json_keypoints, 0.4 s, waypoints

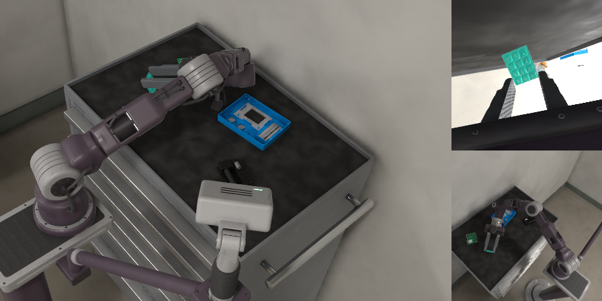R 492 206 55, -48 81 -34, -86 -51 0, 39. Camera -183 -699 1061, 49 45 -75, 74 -67 9
{"arm": {"points": [549.0, 108.6, 95.9, 517.6, 221.0, 55.4, 466.4, 191.0, 55.3]}}

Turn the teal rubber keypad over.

{"arm": {"points": [549.4, 107.9, 89.5, 516.9, 219.7, 48.9, 467.8, 190.9, 48.8]}}
